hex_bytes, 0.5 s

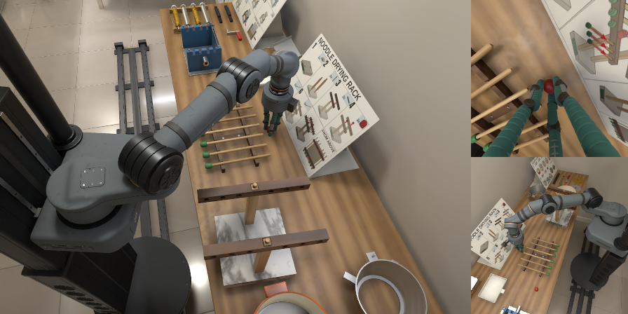R 161 887 756, -1 100 0, 91 1 41, 24. Base. Camera 900, 3 82 58, 100 -3 0

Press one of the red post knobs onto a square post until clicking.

6E37234F57F28027C2FFF800800800
